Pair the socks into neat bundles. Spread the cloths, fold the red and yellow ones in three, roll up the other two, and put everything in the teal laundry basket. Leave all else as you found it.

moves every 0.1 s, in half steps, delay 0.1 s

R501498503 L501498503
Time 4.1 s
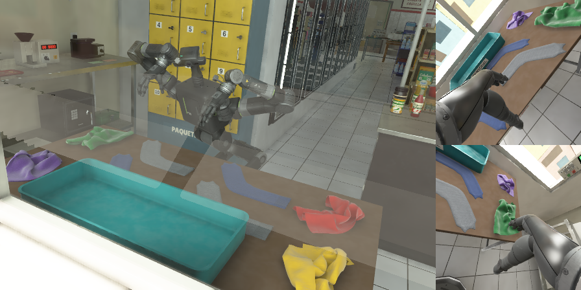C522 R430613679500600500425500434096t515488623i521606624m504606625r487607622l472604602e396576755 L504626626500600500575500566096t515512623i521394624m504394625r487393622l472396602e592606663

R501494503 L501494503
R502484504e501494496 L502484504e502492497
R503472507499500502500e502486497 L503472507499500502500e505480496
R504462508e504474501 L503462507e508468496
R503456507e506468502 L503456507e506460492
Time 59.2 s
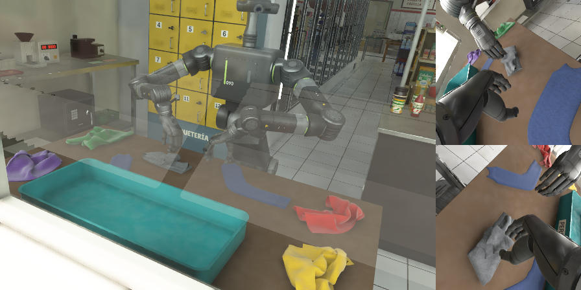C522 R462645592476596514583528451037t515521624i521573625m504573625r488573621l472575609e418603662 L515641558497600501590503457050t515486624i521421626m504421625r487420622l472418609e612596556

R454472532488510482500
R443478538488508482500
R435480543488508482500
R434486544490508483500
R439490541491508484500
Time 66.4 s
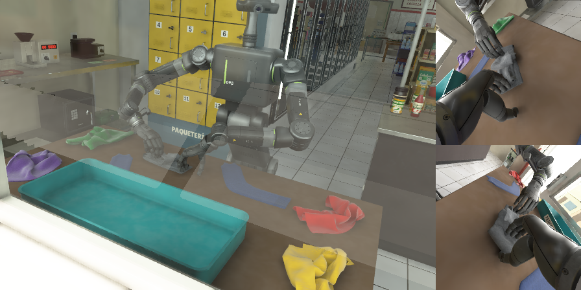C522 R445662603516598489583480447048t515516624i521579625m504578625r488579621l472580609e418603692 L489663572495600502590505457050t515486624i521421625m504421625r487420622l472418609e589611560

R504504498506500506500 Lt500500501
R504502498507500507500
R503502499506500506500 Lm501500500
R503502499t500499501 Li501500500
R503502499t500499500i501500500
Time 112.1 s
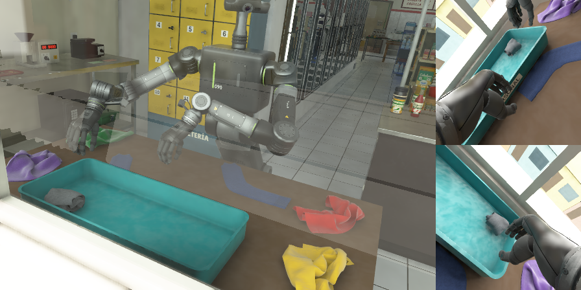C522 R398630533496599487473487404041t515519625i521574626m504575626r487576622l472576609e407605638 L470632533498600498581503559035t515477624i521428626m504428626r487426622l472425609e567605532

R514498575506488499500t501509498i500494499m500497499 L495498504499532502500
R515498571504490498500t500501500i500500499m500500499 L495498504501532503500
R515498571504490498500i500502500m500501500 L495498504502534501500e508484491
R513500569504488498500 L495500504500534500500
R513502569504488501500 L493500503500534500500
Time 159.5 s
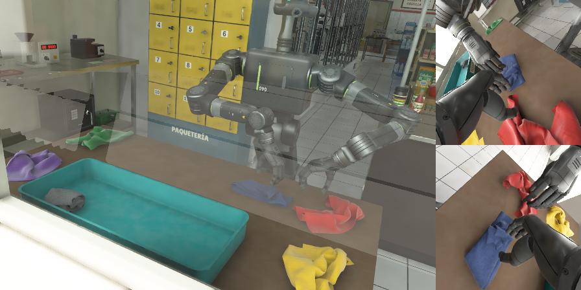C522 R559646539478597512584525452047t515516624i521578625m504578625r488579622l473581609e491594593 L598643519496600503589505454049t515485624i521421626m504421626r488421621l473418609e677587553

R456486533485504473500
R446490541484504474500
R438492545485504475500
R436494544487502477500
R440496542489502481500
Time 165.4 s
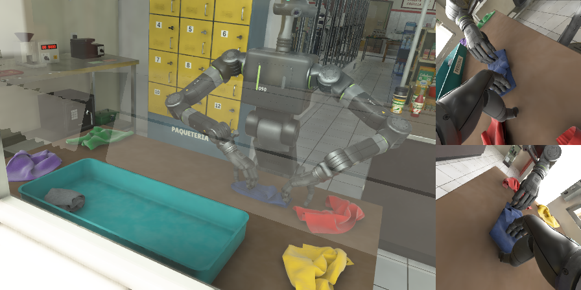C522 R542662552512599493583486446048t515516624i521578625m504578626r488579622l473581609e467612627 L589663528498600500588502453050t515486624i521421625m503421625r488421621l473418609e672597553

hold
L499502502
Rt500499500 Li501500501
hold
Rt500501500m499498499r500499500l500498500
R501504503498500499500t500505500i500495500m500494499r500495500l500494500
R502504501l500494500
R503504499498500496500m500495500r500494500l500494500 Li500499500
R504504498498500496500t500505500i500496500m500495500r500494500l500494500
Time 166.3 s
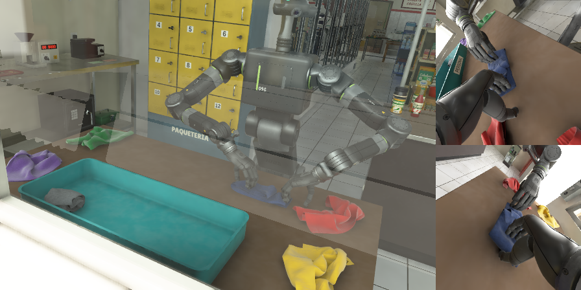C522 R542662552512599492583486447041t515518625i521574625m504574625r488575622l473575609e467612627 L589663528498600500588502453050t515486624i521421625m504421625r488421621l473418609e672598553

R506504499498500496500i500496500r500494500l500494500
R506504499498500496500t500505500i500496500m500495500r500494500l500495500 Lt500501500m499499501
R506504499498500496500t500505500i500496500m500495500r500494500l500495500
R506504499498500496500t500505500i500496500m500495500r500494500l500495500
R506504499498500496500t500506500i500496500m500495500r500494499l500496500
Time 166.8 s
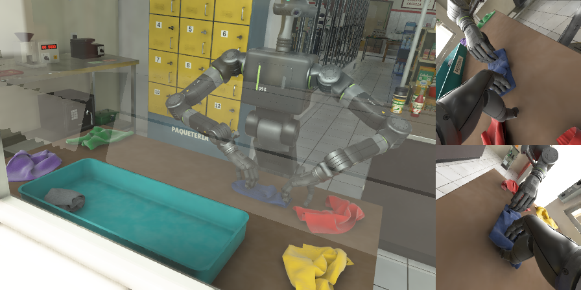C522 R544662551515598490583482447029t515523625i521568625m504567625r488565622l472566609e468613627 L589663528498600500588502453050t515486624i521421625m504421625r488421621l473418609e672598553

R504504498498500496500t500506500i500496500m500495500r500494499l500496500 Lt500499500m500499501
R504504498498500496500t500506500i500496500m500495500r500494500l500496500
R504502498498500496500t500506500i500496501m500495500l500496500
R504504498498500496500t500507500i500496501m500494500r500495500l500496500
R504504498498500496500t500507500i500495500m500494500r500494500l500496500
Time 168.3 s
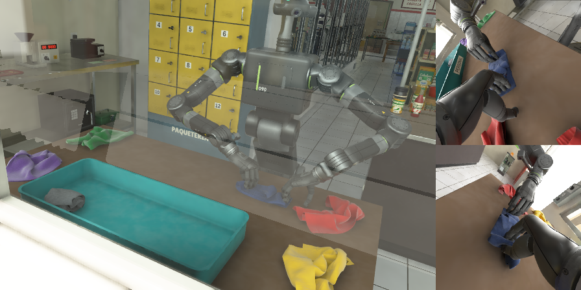C522 R547662549520597486582475448006t515533625i521554626m504554626r487548622l473549609e469615628 L589663528498600500588502453050t515485624i521421625m504420625r488421621l473418609e672598553

Ri499477489m501487494 Lm499500500
Lm499500501
R499500502
R499492502503498502500t505540480
R503480499504498505500
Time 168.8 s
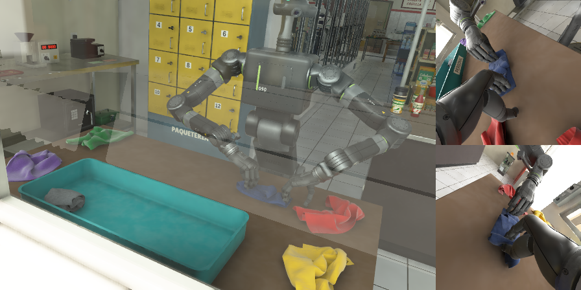C522 R547662549520597487582476448005t515534625i520554626m507554626r487549622l473549609e469615627 L589663528498600500588502453050t515486624i521421625m504421625r488421621l473418609e672598553

R507466497504498505500 L500504500
R512460493504498505500m498487493
R513462492504498505500
R516468491504498508500
R519470489506498509500i499476489
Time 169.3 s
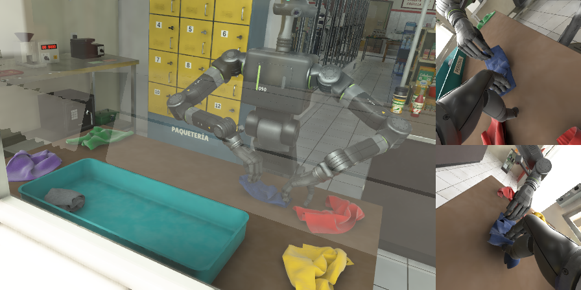C522 R549654548516598491584482449005t514534625i520554626m503554626r487549622l473549609e469611622 L589663528498600500588502453050t515486624i521420625m504421625r488421621l473418609e672598553

R526474484507498512500 Lt499500500m500499500
R532476481507498512500 Li500500501
R535480480507500512500t506540480
R532484481507500512500
R525488485505498511500 L503498499
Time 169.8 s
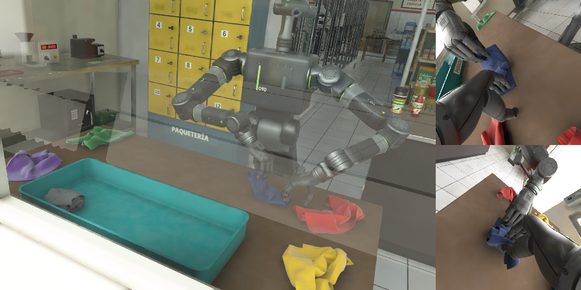C522 R557648543506600497586493449004t514534625i520554626m502553626r487548622l473549609e476607610 L589663528498600501588502453050t515486624i521421626m504420625r488421621l473418609e672598553

R517494490504500508500 L507490497i500501500
R512498493504500508500 L514478493
R511498495504500508500 L519466489i500501499m500501500
R512498493504500508500 L522462489t501500500i500500499
R516498491505500511500 L521466487
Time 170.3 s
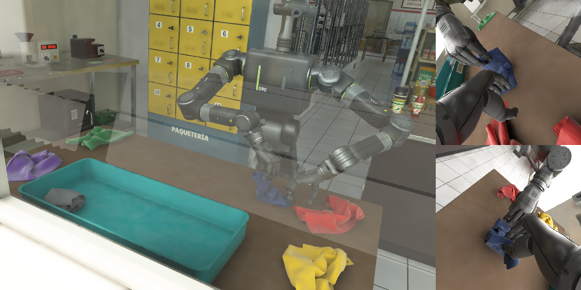C522 R561647540498600501586502449004t514534625i520554626m502553626r487548622l473549609e482603603 L592658526498600500588502453050t515486624i521422626m504420625r488421621l473418609e674595553

R518500491507500512500 L522470486
R521502490507500512500 L521472483
R519504489507500512500 L522472481
R521504487507500512500 L522472481
R522504489507500512500e542478470 L522474481
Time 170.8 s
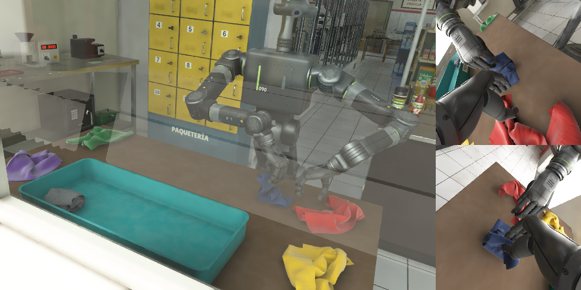C522 R565648537488599508585514450004t514534625i520554626m502553626r487548622l473549609e490600596 L598651521498600500588502453050t515486624i521421625m504421625r488421621l473418609e677591554

R521506490505500513500e540472469 L521476480
R518506491505500513500e542476473 L519476479500496500500
R516508491507500512500e545484477 L519476479500494500500
R516508491508500513500 L519474479500490500500
R516512491508500513500 L519476479501488498500
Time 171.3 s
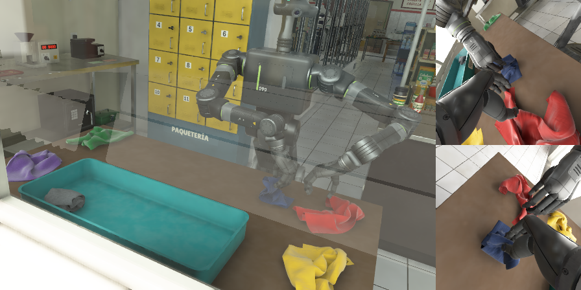C522 R570650534477596514583527451004t514534625i520553626m502553626r487548622l473549609e500595589 L603645515498600500590502456050t515486624i521421625m504421625r488421621l473418609e678588554

R516514491507500514500 L520476477501488498500
R513516492505500513500 L518476476500488500500
R512518493507500512500 L516478477500488500500
R509516494505500511500 L513480480500488500500
R507512497503500509500 L511484483500492500500
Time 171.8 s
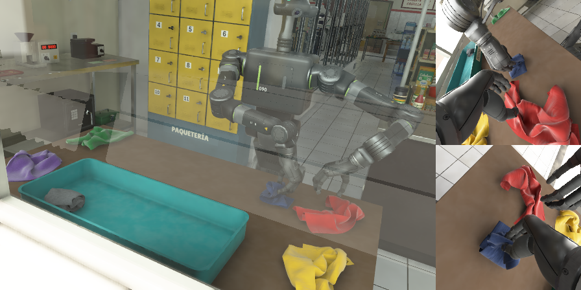C522 R574655532466592521579540454004t514534625i520553626m502552626r487548622l473549609e513593586 L608640508498600501594502466050t515486624i521421625m504421625r488421621l473418609e680585554

R504508498503500507500 L508488488500494500500
R503506499502500504500 L502492494
L501496498500498500500
hold
hold
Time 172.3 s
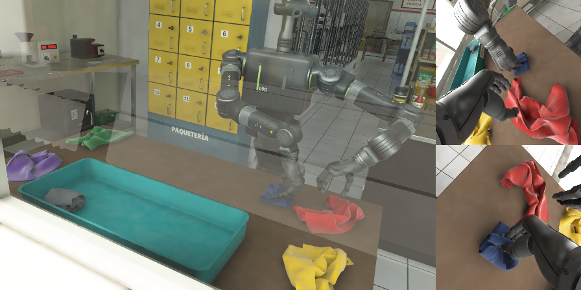C522 R574657531462590523577544455004t515534625i520553626m502552626r487548622l473549609e519592585 L610638506498600501595502470050t515486624i521421625m504421625r488421621l473418609e680584554

hold
R499496502t505535484i499481492m502492496r500502500l499503501
Rt502516494i501499499m501504499r500508500l497511502
R499494502t500494499i500513499m501515500r499518500l498520501
Rt500487500i499518499m501518500r500519500l500519500
R501494503t500483500i499516498m501516499r501513499l501511499
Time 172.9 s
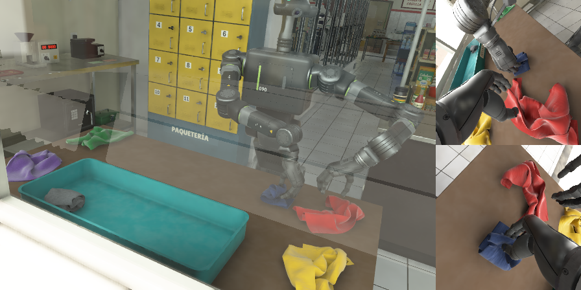C522 R574656531462590523577544455014t515533624i522561626m504563626r487561622l470564611e519592585 L610638506498600501595502470050t515486624i521421625m504421625r488421621l473418609e680584554

Rt500487500m500507500r501509500l501507499
R501494503t500496500i500503500l501505499 L498496503
Rt500501500m500499500
R501494503i500499500
Ri500499500
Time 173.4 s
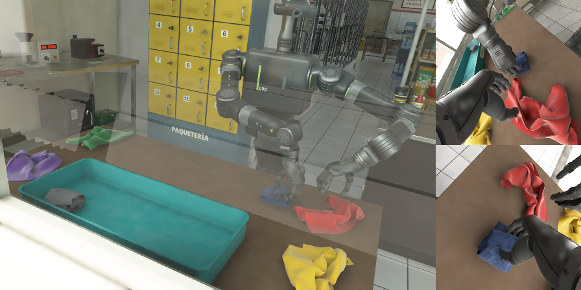C522 R575656531462590523577544455038t515520624i521574625m504573625r488573622l472575609e519592585 L610638506498600501595502470050t515486624i521421625m504421625r488421621l473418609e680584554

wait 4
R499496502t500499500i500501500m500501500r500501500l500501500
R499486502498500496500t500494500i500506500m500506500r500507500l500507500
R498474503494500491500t500488500i500512500m500512500r500512500l500512500
R494462506492502487500t500484500i500516500m500516500r500514500l500514499
R494456506490502483500t500482500i500517500m500517500r500517500l500514497
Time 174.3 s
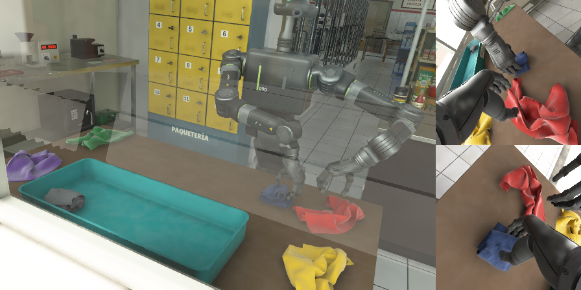C522 R575653531465591521579541454048t515515624i521579625m504579625r488580622l472582609e517592585 L610638506498600501595502470050t515486624i521421625m504421625r488421621l473418609e680584554

R493464507487500479500t500482500i500517500m500517500r500515499l500513495
R490472508485500475500t500483499i500515499m500516500r500513500l500513494e438500513
R485480512485502473500r500508500e427496518
R481482514485502473500i500504499r500507500e427506526
R480488515486502474500e438520531
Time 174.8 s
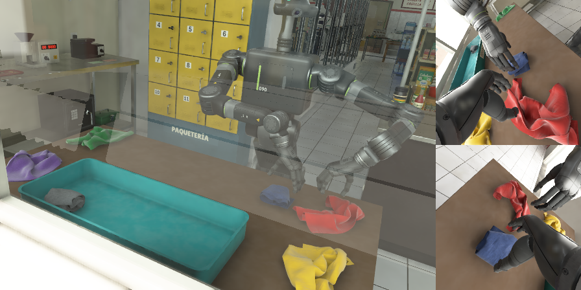C522 R573645532483598509584519449096t515489623i521605625m504605626r488602622l472604603e500591588 L610638506498600501595502470050t515486624i521421625m504421625r488421621l473418609e680584554

R480490515487502477500
R484494513490500483500r500501500
R489498509493500488500
R494498506
hold
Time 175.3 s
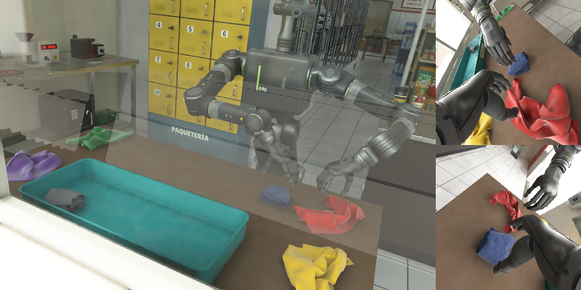C522 R570644534501600499585499448096t515488623i521606624m504606625r487607622l472605602e488596595 L610638506498600501595502470050t515486624i521421625m504421625r488421621l473418609e680584554

hold
hold
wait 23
R503504499
R504512498498498499500
R506522494
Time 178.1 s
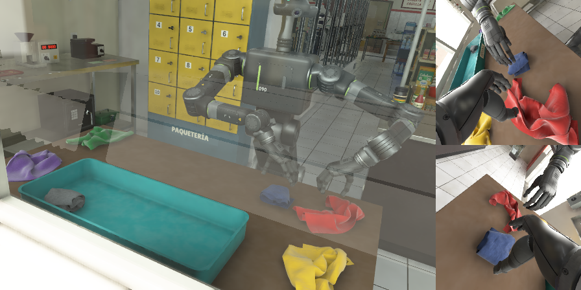C522 R570644534502600499585498447096t515488623i521606624m504606625r487607622l472605602e487597596 L610638506498600501595502470050t515486624i521421625m504421625r488421621l473418609e680584554

R504530493500498500500
R505532496500498500500
R503532499
R500532500
R499534502
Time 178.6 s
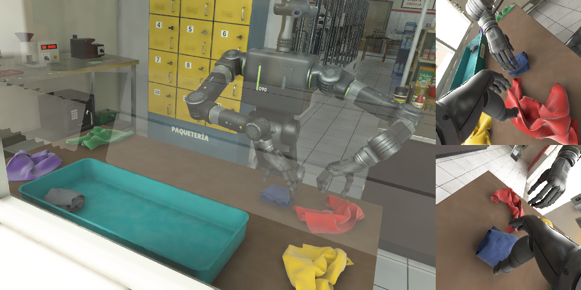C522 R571652532502600499586497449096t515488623i521606624m504606625r487607622l472605602e491601596 L610638506498600501595502470050t515486624i521421625m504421625r488421621l473418609e680584554

R499532502
R499526502
R499520502
R499512502
hold
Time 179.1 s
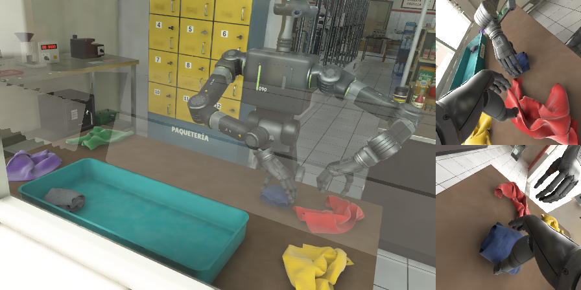C522 R571660532502600499586497449096t515488623i521606624m504606625r487607622l472605602e493604597 L610638506498600501595502470050t515486624i521421625m504421625r488421621l473418609e680584554

R501500503
hold
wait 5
R498500503
R498506503
R499508502
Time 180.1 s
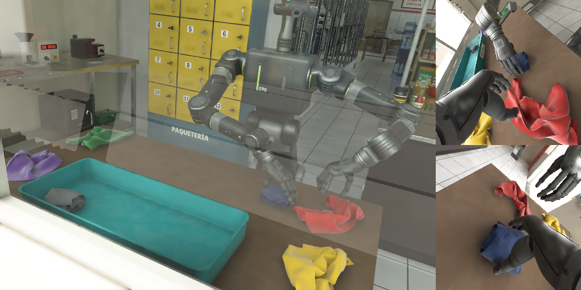C522 R571661532502600499586497449096t515488623i521606624m504606625r487607622l472605602e493605598 L610638506498600501595502470050t515486624i521421625m504421625r488421621l473418609e680584554

R501508503
R501508503
R498508503
R499504502
hold
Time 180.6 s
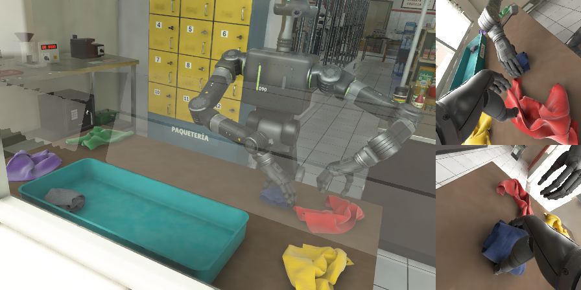C522 R571664532502600499586497449096t515488623i521606624m504606625r487607622l472605602e493606598 L610638506498600501595502470050t515486624i521421625m504421625r488421621l473418609e680584554

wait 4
Rm500501500
Rt500511502i500495501m500495500r500495500l500496502
Rt500517502i500490501m500490500r500489500l500492504
Rt500517502i500488501m500488500r500489500l500492504
Rt500514501i500488500m500488500r500489500
Rt500513500i500488500m500488500r500489500l501494503
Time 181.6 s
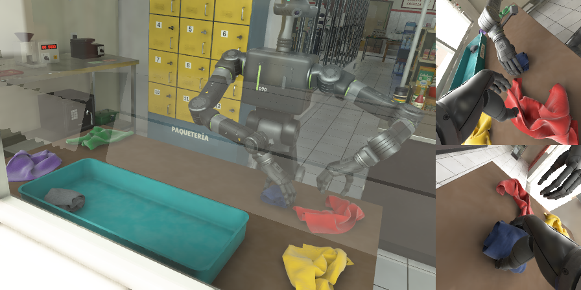C522 R571664532502600499586498449082t515499624i521596625m504597625r488597622l472598606e494606598 L610638506498600501595502470050t515486624i521421625m504421625r488421621l473418609e680584554

Rt500512500i500489500m500488500r500489500l501490503
Rt500513500i500488500m500488500r500489500l500486502
Rt500512500i500488500m500488500r500488500l500486501
Rt500511500i500488500m500488500r500488500l500489500
Rt500510500i500488500m500488500r500488500l500489500
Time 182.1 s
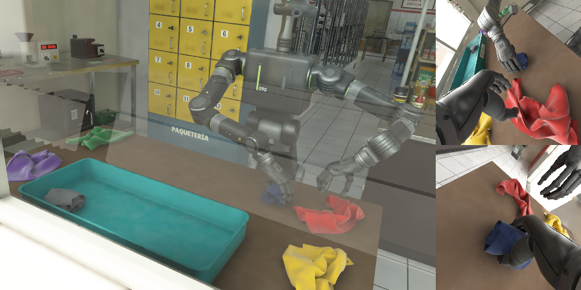C522 R571663532502600499586498449051t515511625i521577626m504578626r488580622l472581609e494606598 L610638506498600501595502470050t515486624i521421625m504421625r488421621l473418609e680584554

Rt500510500i500487500m500487500r500487500l500489500
Rt500511500i500494500m500494500r500489500l500489500
Rt500512500i500495500m500494500r500494500l500495500
Rt501514499r500497499l500496500
Rt501508498i500494499m500497499r500495499l500495500
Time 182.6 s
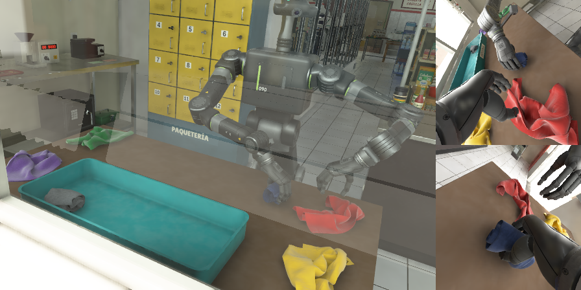C522 R571663532502600499586498449028t514520625i521563626m504563626r487562622l472565609e494606598 L610638506498600501595502470050t515486624i521421625m504421625r488421621l473418609e680584554

Rt502521494i499486496m500492497r500491500l500491500
Rt503531488i499480493m500489496l500492500
R498502503
Rt502522492i499487495r500496499l501497500
Rt501518494i498488496m501495498
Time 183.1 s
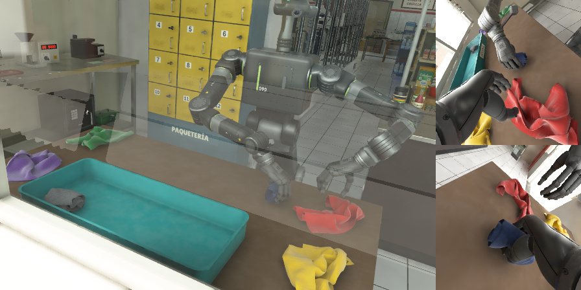C522 R571664532502600499586497449008t516533623i522556625m504556624r487555623l472556610e494606598 L610638506498600501595502470050t515486624i521421625m504421625r488421621l473418609e680584554

Rt501514496i499490497m501495499r500496499l501498500
Rt501511498i499492498r501495499l500497499
Rt500508498i500493498m500496499
Rt500506499i499494499r501496499l500498500
Rt500505499i500494499m500497500r500496499l500499500 L499498502
Rt499504500i500495499m500498500
hold
Rt499504499l500499500
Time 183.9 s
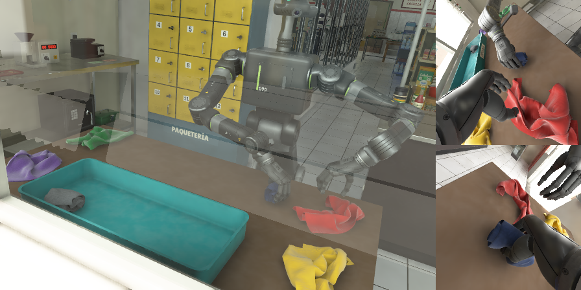C522 R571663532502600498586497449012t516529625i522556626m504556626r487551622l472551609e494606598 L610638506498600501595502470050t515486624i521421625m504421625r488421621l473418609e680584554

Rm500497499r501497499
Rt499504499
Ri499496499m500498499
hold
hold
R496502502
Rt499504500
hold
hold
hold
Rr500497499l501499500
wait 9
R496482502500502500500
R493462503
R492438502498506499500m500498500e478470493
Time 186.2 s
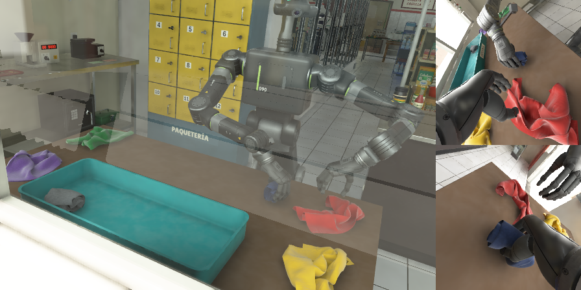C522 R571661532502600499586498448014t515527625i521556626m504555626r487549622l473549609e493606598 L610638506498600501595502470050t515486624i521421625m504421625r488421621l473418609e680584554

R486430503498510499500t500506499
R474432502498516499500
R464440503499522497500i500495499m500498499
R450448500499526497500
R436452498498528499500
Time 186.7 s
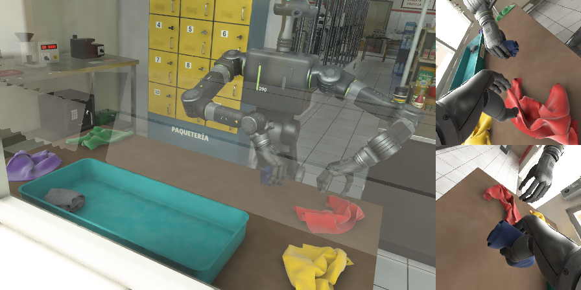C522 R565645532503600497578496437014t515526625i521555627m504555626r487549622l473549609e485599598 L610638506498600501595502470050t515486624i521421625m504421625r488421621l473418609e680584554

R425456497498528499500t500507499
R417458497497526498500
R407460495497526498500
R402464494498526499500m500498500e449476536
R404470493498526499500
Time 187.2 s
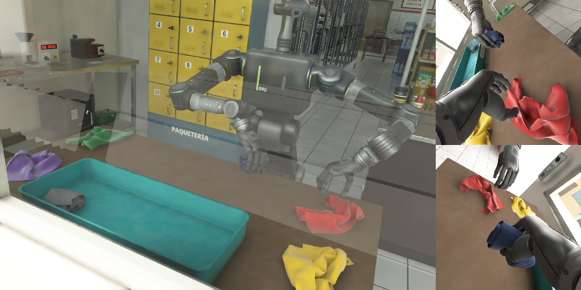C522 R544635531504600494560493420014t515526626i521555627m504554626r487549622l473549609e472595606 L610638506498600501595502470050t515486624i521421625m504421625r488421621l473418609e680584554

R404474493498526499500m500497499
R405480494498528499500
R408482493498528499500t501508499i500495499
R414488492497526498500
R416492492496526499500
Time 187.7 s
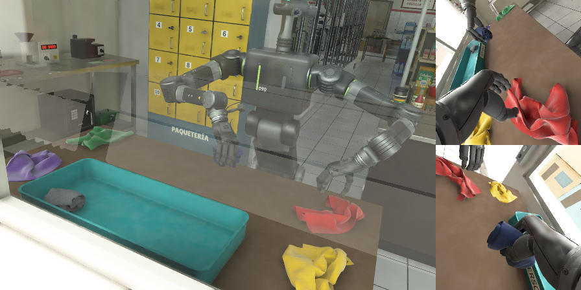C522 R519629529503600492539491408014t514526626i522555627m504554626r487549622l473549609e461591616 L610638506498600501595502470050t515486624i521421625m504421625r488421621l473418609e680584554

R418494493496528499500t501509498
R419494491494528501500m500497499
R417494490496528502500e483490522
R417494490497526501500
R417494490496526499500
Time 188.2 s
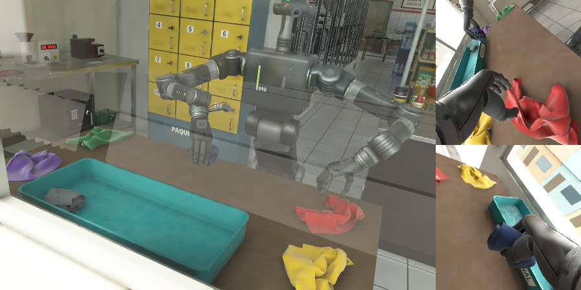C522 R498628526501599488516488402013t513525625i522554627m503553626r487549622l473549609e456590624 L610638506498600501595502470050t515486624i521421625m504421625r488421621l473418609e680584554

R416496489494528501500
R416494489494528501500
R416494489494528501500
R419496488494526501500t502509499
R417496487494526501500
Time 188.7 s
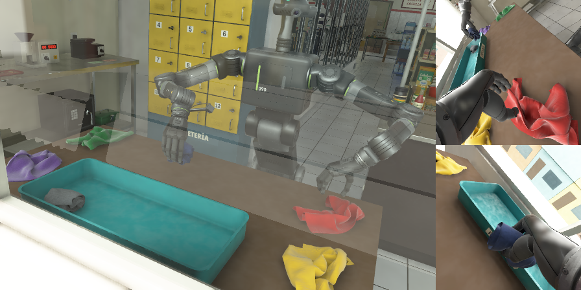C522 R476627522497599484492483402013t513525625i522554627m503553626r487549622l473549609e454590628 L610638506498600501595502470050t515486624i521421625m504421625r488421621l473418609e680584554

R415496486496526499500
R415496486496528499500e499492497
R414496485494528501500
R415496486496526502500
R424498487496524502500
